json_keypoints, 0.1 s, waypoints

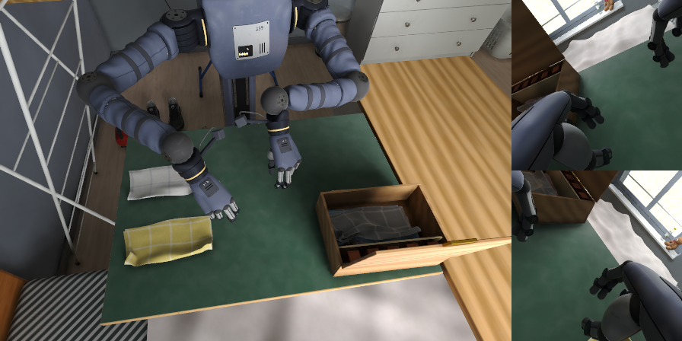R 618 -235 94, -4 10 -99, 91 41 1, 35, tips 15 22 124, 23 72 125, 6 72 125, -10 41 66, -21 39 60. L 566 -70 94, 3 -11 -99, -99 -10 -1, 35, tips 15 -22 125, 24 -72 125, 6 -72 125, -10 -41 66, -22 -39 59. Base. Camera 998 -274 799, -55 18 -82, 31 95 0
{"right": {"points": [622.6, -247.0, 213.5, 592.6, -245.8, 94.1, 642.8, -223.3, 94.4], "thumb": [15.2, 22.0, 123.9], "index": [23.3, 71.7, 125.2], "middle": [6.2, 72.2, 125.1], "ring": [-9.9, 40.7, 65.8], "little": [-21.4, 38.9, 60.1]}, "left": {"points": [562.7, -56.9, 213.5, 538.5, -72.9, 93.9, 593.2, -67.3, 94.7], "thumb": [15.3, -22.0, 124.7], "index": [23.9, -71.8, 125.5], "middle": [6.3, -72.3, 125.2], "ring": [-10.3, -40.5, 65.7], "little": [-21.7, -39.1, 59.1]}, "base": [0.0, 0.0, 0.000]}

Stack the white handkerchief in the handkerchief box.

{"right": {"points": [622.7, -247.6, 213.5, 592.8, -246.3, 94.1, 642.8, -223.9, 94.4], "thumb": [15.3, 21.9, 123.9], "index": [23.3, 71.8, 125.2], "middle": [6.2, 72.2, 125.9], "little": [-21.1, 38.9, 60.3]}, "left": {"points": [562.1, -58.5, 213.4, 537.8, -74.5, 93.8, 592.6, -68.8, 94.6], "thumb": [15.4, -22.0, 124.7], "index": [24.0, -72.4, 125.5], "middle": [6.3, -72.2, 125.2], "ring": [-10.4, -40.0, 65.8], "little": [-21.0, -39.5, 58.3]}, "base": [0.0, 0.0, -0.060]}
